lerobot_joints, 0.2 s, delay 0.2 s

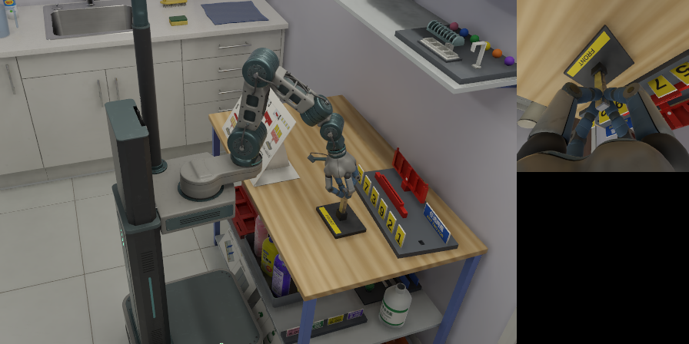R joints 0 38 0 132 -2 32 -35, 508 -202 952, 25 -15 -96, 97 -1 25, 9, tips 0 -15 156, 15 0 157, 0 13 156, -17 0 157. Torso joints 592. Base. Camera -338 -1370 2093, 32 73 -61, 93 -38 4
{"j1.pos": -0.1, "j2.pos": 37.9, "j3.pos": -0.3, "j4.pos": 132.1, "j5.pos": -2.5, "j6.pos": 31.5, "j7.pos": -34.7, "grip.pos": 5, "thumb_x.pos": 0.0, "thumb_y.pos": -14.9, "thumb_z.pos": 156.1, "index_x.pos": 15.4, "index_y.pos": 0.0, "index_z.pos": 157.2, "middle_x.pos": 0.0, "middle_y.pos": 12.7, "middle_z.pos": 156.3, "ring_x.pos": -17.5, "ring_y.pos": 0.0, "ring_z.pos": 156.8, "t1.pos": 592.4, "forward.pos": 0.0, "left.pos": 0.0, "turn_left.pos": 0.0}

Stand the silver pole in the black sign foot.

{"j1.pos": 0.0, "j2.pos": 37.7, "j3.pos": 2.2, "j4.pos": 133.8, "j5.pos": -2.4, "j6.pos": 27.4, "j7.pos": -34.9, "grip.pos": 0, "thumb_x.pos": 0.0, "thumb_y.pos": 1.5, "thumb_z.pos": 146.5, "index_x.pos": -13.6, "index_y.pos": -2.0, "index_z.pos": 138.2, "middle_x.pos": 0.0, "middle_y.pos": -12.6, "middle_z.pos": 139.3, "ring_x.pos": 11.5, "ring_y.pos": -2.0, "ring_z.pos": 138.8, "t1.pos": 592.5, "forward.pos": 0.0, "left.pos": 0.0, "turn_left.pos": 0.0}
